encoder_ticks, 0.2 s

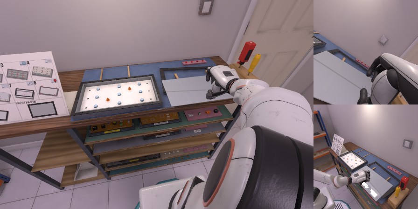R joints 44 -16 135 81 37 -117, 528 -240 82, 48 -8 -88, 87 -13 48, 27, tips 23 33 154, 23 100 156, 8 62 105, -14 57 94, -30 55 85. Torso joints 320. Base. Head -11 46. Camera 18 140 538, 68 -14 -72, -20 -98 0
2552,1867,3584,2970,2468,720,27,23,33,154,23,100,156,8,62,105,-14,57,94,-30,55,85,320,0,0,2048,1918,2570

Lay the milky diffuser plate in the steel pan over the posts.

2552,1868,3584,2972,2467,718,26,23,33,154,23,100,156,8,62,105,-14,56,94,-30,56,84,320,-41,-1,2048,1918,2570
